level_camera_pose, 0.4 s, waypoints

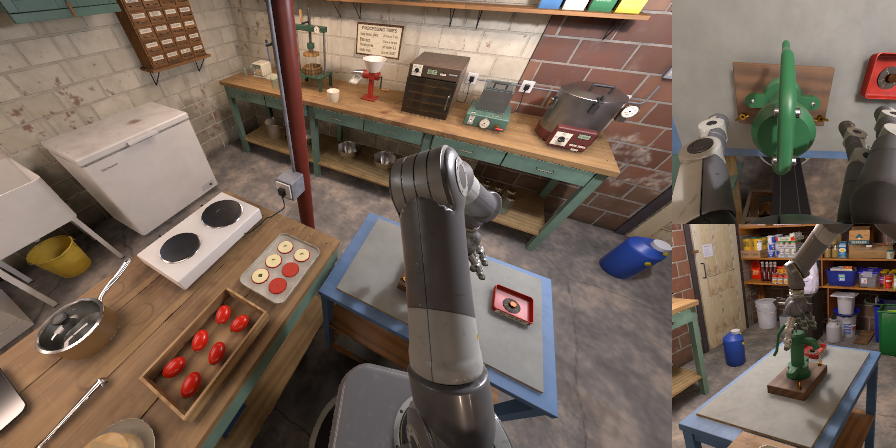R 417 744 514, 4 100 4, 87 -1 -49, 152, tips 0 -89 177, 30 118 162, 0 89 179, -30 117 163. Base. Camera 1771, 0 74 68, 100 0 0
R604686379504600504587499451152t500500500i500500500m500500500r500500500 B500500500

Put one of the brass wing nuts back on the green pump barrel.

R604681378504600504587499451135t500510499i500507495m500488500r500508494
